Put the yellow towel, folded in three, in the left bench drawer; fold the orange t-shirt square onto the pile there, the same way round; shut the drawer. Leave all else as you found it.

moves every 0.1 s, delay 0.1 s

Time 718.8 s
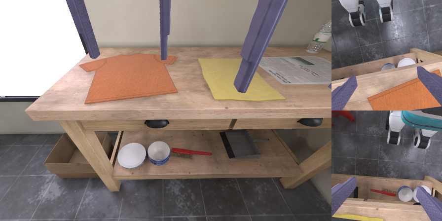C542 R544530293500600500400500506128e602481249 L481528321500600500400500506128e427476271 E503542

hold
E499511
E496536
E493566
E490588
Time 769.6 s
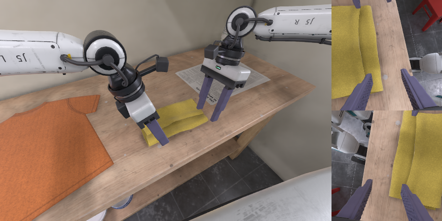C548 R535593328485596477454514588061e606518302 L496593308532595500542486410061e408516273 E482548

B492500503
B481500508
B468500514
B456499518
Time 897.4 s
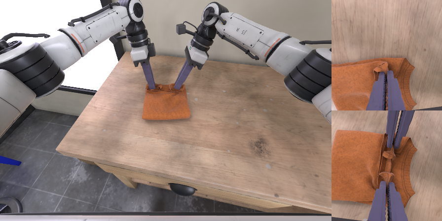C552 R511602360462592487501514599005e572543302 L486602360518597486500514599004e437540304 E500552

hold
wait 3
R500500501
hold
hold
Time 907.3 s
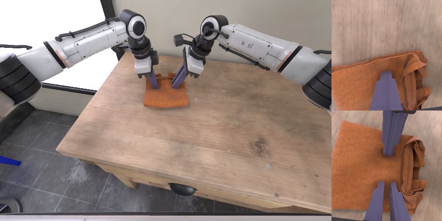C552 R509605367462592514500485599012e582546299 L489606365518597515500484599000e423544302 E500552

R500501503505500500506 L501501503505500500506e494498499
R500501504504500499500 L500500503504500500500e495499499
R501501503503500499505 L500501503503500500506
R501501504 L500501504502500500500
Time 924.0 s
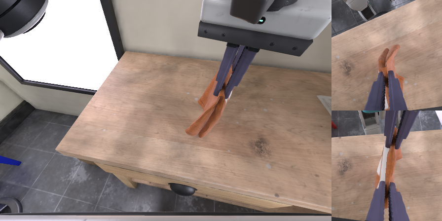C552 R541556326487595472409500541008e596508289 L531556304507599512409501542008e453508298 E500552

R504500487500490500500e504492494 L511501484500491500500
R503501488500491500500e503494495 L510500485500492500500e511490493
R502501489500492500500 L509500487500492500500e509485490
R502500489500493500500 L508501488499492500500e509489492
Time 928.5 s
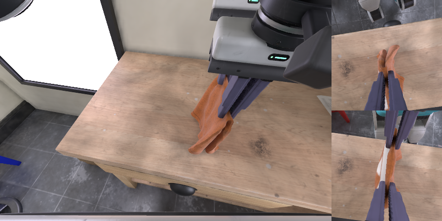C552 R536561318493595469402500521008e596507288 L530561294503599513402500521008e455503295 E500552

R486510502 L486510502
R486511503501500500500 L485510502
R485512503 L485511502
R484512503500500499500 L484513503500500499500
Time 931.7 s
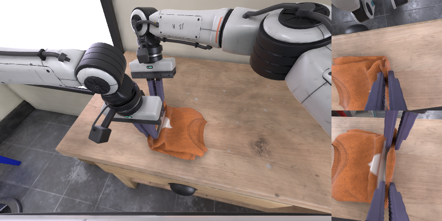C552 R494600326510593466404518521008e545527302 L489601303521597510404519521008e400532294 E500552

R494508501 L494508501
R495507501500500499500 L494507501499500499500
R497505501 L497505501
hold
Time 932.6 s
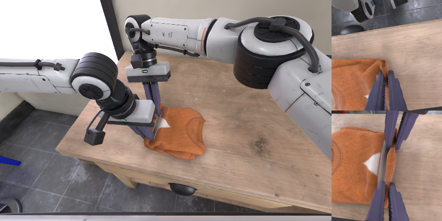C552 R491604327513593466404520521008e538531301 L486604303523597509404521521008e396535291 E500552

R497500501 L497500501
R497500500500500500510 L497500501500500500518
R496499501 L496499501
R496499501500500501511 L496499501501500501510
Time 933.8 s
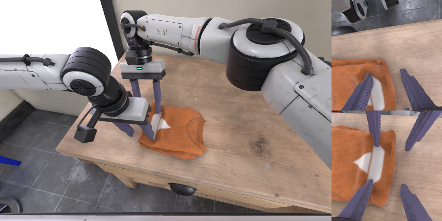C552 R485602328507594467403514521058e535531299 L480603305517598511403514520058e394532290 E500552

R491493503501500505500 L490494502502500506500e504493502
R490492502501500505500 L490492502501500505500
R492491502501500504500 L492490502501500504500
R493488502501500503500 L493488502501500503500
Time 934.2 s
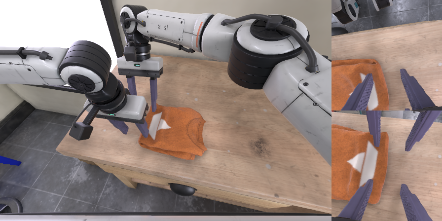C552 R480599329499595468402506521058e536530300 L475600305509599512402507521058e394529290 E500552

R493485501501500503500 L494486501500500503500
R494484501500500503500 L494484501500500503500
R495483501500500502500 L495482501
R496484500500500502500 L496483501500500502500
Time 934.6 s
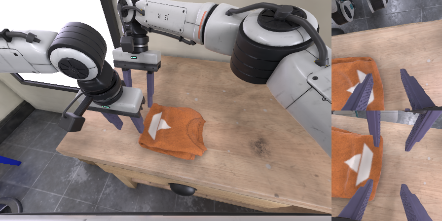C552 R477593330495595469402502521058e536527299 L472594306505599513402502521058e394525290 E500552

R498490500 L497490501
hold
hold
hold
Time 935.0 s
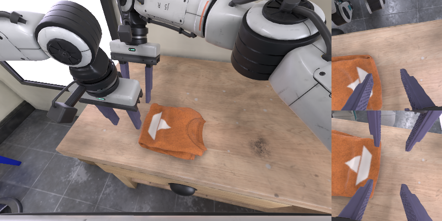C552 R476589330493595469402500521058e536525299 L471589306503599513402500521058e394523289 E500552

R507499500501500502500
R514498499502500503503
R520497499502501505500
R521497498502501506505e543491505
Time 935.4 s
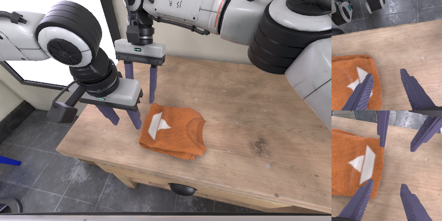C552 R480588329490595471402496521058e543524301 L471589306503599513402500521058e394523289 E500552

R524496497502500506500
R526497496501500506500
R527497497502500507500
R529498498502500508504
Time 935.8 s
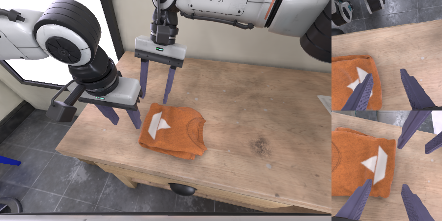C552 R491586328481595475403486521063e563520302 L471589306503599513402500521058e394523289 E500552

R531499497502500508500
R531500497502501508503
R532499497503501508500
R533499497503500508500
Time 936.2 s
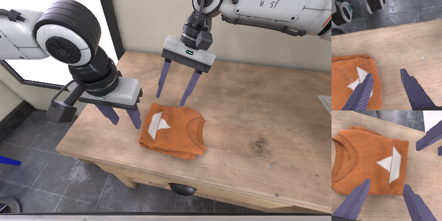C552 R505586327469593480406473521070e584522298 L471589306503599513402500521058e394523289 E500552

R533500496502500508500e541506480
R532501497502500508500
R532502497503500508500
R532504496503500508503
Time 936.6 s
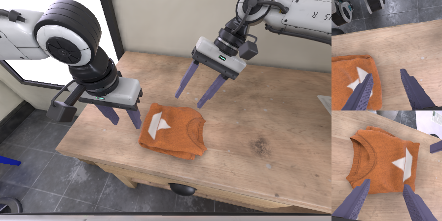C552 R519586325457589484410460520070e603525289 L471589306503599513402500521058e394523289 E500552

R531505497502500508500
R530507497502500507500
R528507497502500506500
R526506498502501506504
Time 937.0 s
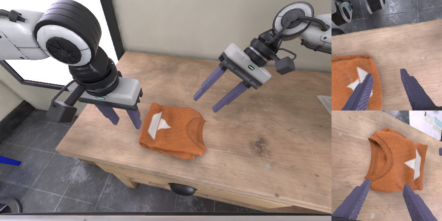C552 R531588324448584488415450518070e617531277 L471589306503599513402500521058e394523289 E500552

R524507498502501506500
R522507497502500506500e514505479
R520506498502500505500
R516505499501500504500
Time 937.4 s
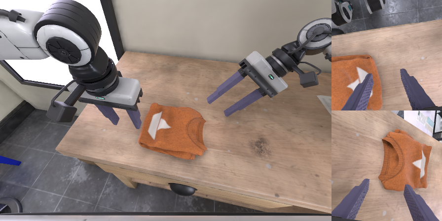C552 R543591323439579492421441517074e625535267 L471589306503599513402500521058e394523289 E500552

R509503499501500502500
L500500500
hold
R500500500
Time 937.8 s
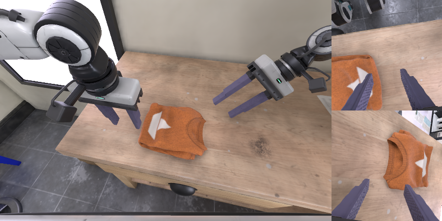C552 R547592322437577493423438516074e628536263 L471589306503599513402500521058e395523289 E500552

hold
B493500500
B482500501
B469500501
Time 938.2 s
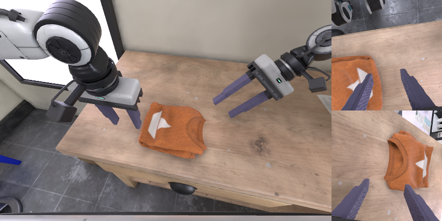C552 R547592322437577492423439516074e628536263 L471589306503599513402500521058e395522289 E500552

B458500501
B449500502
B443500502
B439500502
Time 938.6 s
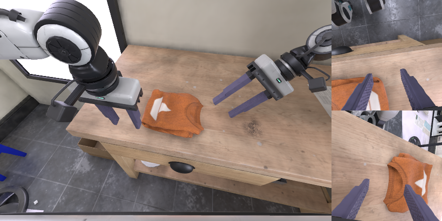C552 R547592322437577492423439516074e628536266 L471589306503599513402500521058e395523292 E500552

B438500502
B439500502
B443500502
B451500502
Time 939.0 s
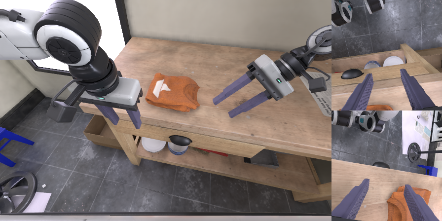C552 R547592322437577493423438516074e628536263 L471589306503599513402500521058e395523289 E500552

B460500501
B471500501
B483500500
B492500498
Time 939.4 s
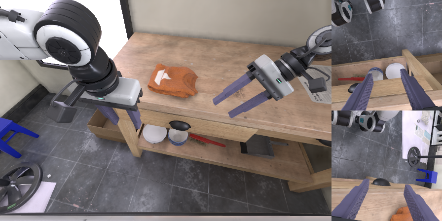C552 R547592323437577493423438516074e628536264 L471589307503599514402500521058e395523291 E500552

B488500488
B474500472
B458501458
R502498496 L502498497501501500500 B450502450
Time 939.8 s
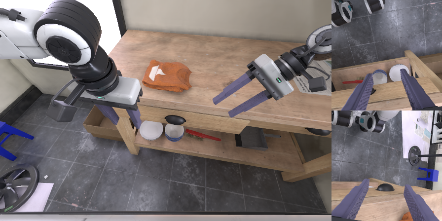C552 R547592322437577492423439516074e627536267 L471589306503599513402500521058e393522289 E500552

B450502450
B458502457
B472501471
R499501502 L499501501 B489501488
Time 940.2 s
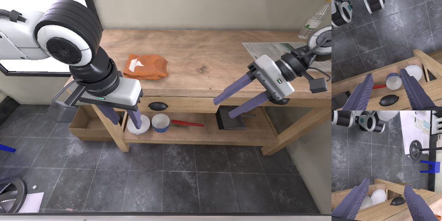C552 R547592322437577493423438516074e627536266 L471589307503599514402500522058e394523290 E500552

L498501502
hold
R499500500
L501499499500499500500
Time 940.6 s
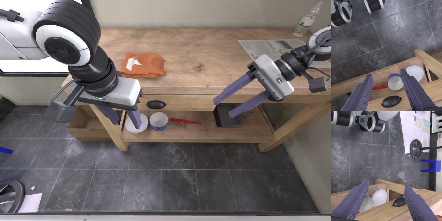C552 R547592322437577493423439516074e628536262 L471589306503599514402500522058e394523289 E500552

hold
hold
hold
L500503502503502501500
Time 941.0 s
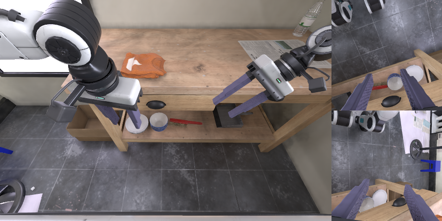C552 R547592322437577493423439516074e628536263 L471589306503599513402500521058e394523289 E500552

L500507505507505502500
L500509507509506503500
L500508507509506503500
L500508507509507503500
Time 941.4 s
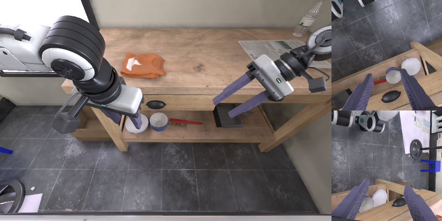C552 R547592322437577493423439516074e628536263 L471592309501597523404495527058e395523290 E500552

L500509507509507504500
L501509508509507504500
L501509508510507503500
L501509509511507503500
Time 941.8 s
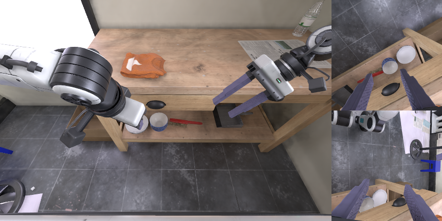C552 R547592322437577493423439516074e628536263 L471595312499593537408485536058e397524291 E500552

L501510509511508504500
L501510509510508504500
L501509509511508504500
L501509509511508504500
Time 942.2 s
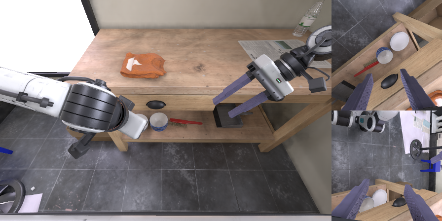C552 R547592322437577493423439516074e628536263 L472600316499586552414473543058e399527293 E500552

L501509509511508504500
L501510509512508504500e506507504
L502510509512508504500e507507505
L503509510512508504500e507510505
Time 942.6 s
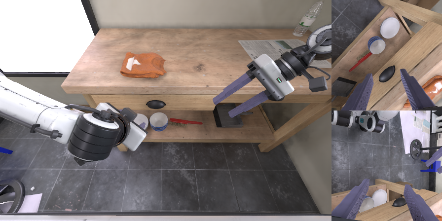C552 R547592322437577493423439516074e628535263 L473603320502575566422460548058e402529295 E500552

L502509510512509504497e506511503
L502510510512509504500e505510503
L503509510512509504500
L503509510512508504500
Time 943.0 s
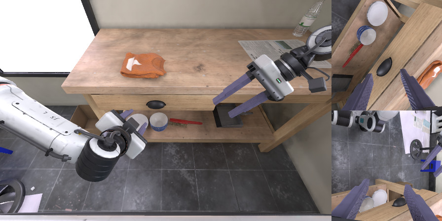C552 R547592322437577493423439516074e628536263 L474608324507564577430448549058e405534296 E500552

L504509510511508504500e502518500
L504510510511508504500e497521498
L503510509511508504500e494524495
L503509509512508504500e492525493
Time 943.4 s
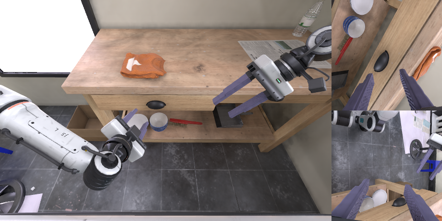C552 R547592322437577493423439516074e628536263 L475613329514548586441434546055e406542297 E500552

L504509510512509504500e493522492
L505510509511509504500e493520492
L505509509511508504500e493521491
L505509509511508504500e494519491
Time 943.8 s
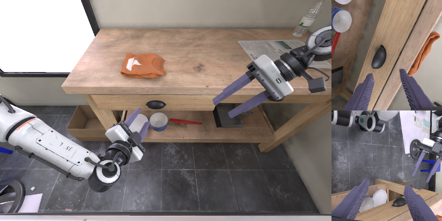C552 R547592322437577493423439516074e628536263 L477617333523534591451423541055e403552294 E500552

L505509509511509503500e495517491
L505509509511509503500e494517490
L505509508511508504500e495517490
L505509508511508504500e497516491
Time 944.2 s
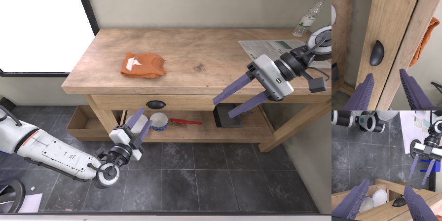C552 R547592322437577493423439516074e628536263 L480621337533519592460414532055e400560289 E500552

L505509508511508504500e498516491
L506509508510508504500e498515491
L506509508510508504500e499514492
L505509508510508503500e501514493
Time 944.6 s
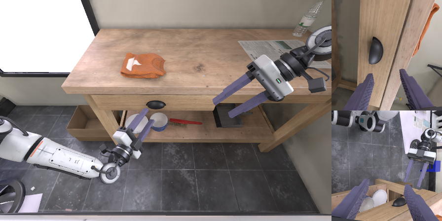C552 R547592322437577493423439516074e628536263 L482625341543506590469407521055e399568286 E500552

L506509507510508503500e502514493
L506508507510507504500e503514493
L505508507509507504500e504514493
L505508507509507503500e506512495
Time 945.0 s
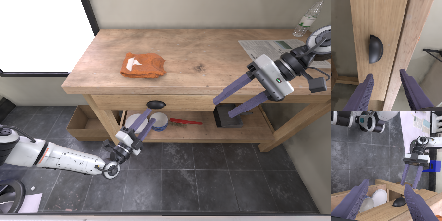C552 R547592322437577493423439516074e628536263 L485629344553495585476403509055e400574282 E500552

L505508507509506503500e509511498
L506508506508506503500e510511499
L506507506508506503500e510511498
L505508506508506503500e512510499
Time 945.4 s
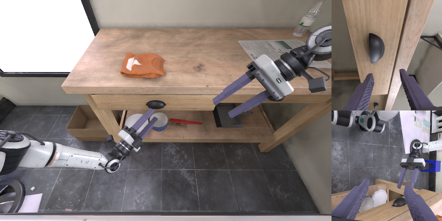C552 R547592322437577493423439516074e628536263 L487632347562486577481402498055e404579281 E500552

L504508506508506503500
L504507506507505503500
L505506505507505503500
hold
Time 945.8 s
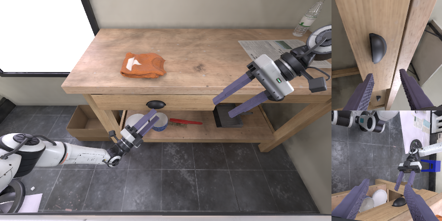C552 R547592322437577493423439516074e628536263 L489635350569480570484402488055e410583281 E500552

hold
hold
hold
L500500501
hold
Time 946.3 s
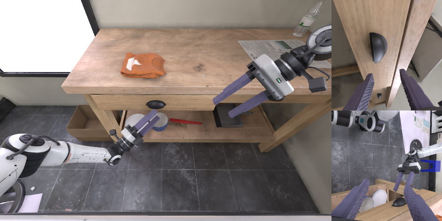C552 R547592322437577493423438516074e628536263 L490636350570480568485402486055e413584281 E500552

L500500503
L500500506
L500500510
L499500513
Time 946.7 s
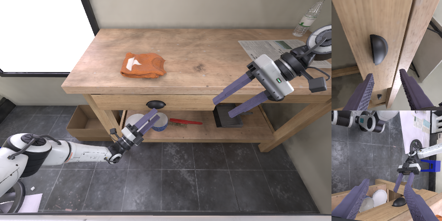C552 R547592322437577493423439516074e628536263 L490636352570480568485402486055e413585282 E500552

L499500514
L500500514
L500500514
L500500514
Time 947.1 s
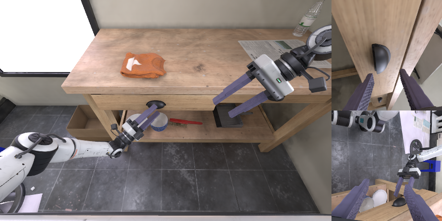C552 R547592322437577493423439516074e628536263 L489636358570479568485402486055e417585283 E500552

L499501513
L500501511
L500500508
hold
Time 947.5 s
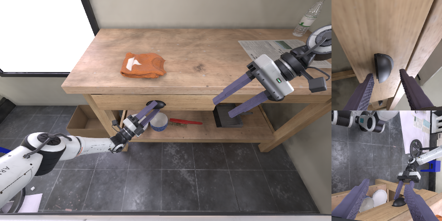C552 R547592322437577493423439516074e628536263 L489636364570479568485402486055e421586283 E500552

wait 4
L500500500500500500491
hold
hold
L500501500
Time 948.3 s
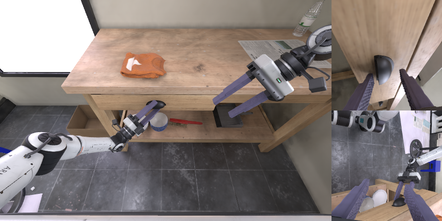C552 R547592322437577493423439516074e628536263 L489636364570480568485402486055e422586283 E500552

hold
hold
hold
L500500500500500500460
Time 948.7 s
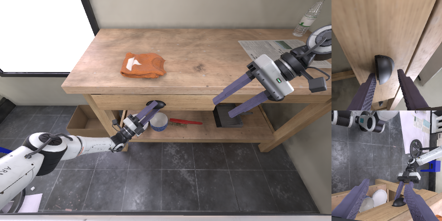C552 R547592322437577493423439516074e628536263 L489636364570480568485402486046e422586283 E500552

L500500500500500500460
L500501500500500500490
L500501500499500499490
L500501500499501498490
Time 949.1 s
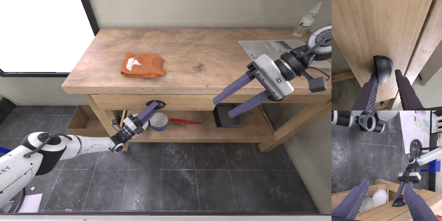C552 R547592322437577493423438516074e628536263 L489636365570480568487402485037e421586283 E500552

hold
hold
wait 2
L500501498
L500501496
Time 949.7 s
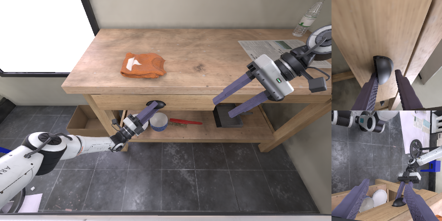C552 R547592322437577493423438516074e628536263 L489636365571480568487402484036e422586283 E500552

L500501492
L500501489
L500501487
L500501486
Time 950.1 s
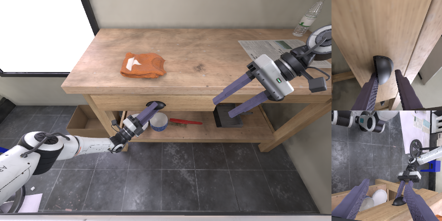C552 R547592322437577493423438516074e628536263 L489636363570480568487402484036e420585283 E500552

L500501485
L500501484
L500501482
L500501481
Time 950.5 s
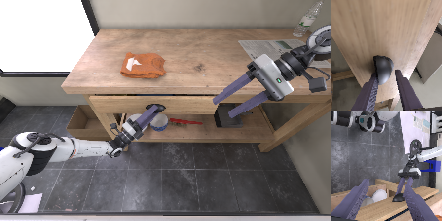C552 R547592322437577493423438516074e628536263 L489636358570480568488402484036e416585282 E500552

L500501480
L499501480
L499501479
L499501478
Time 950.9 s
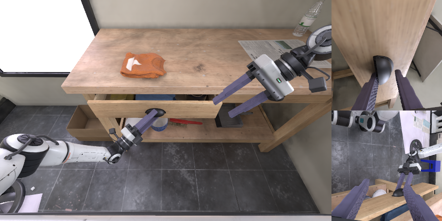C552 R547592322437577493423438516074e628536263 L489636351570480568488402484036e411584281 E500552

L499501477
L499501476
L499501476e490505489
L499501476e491505489
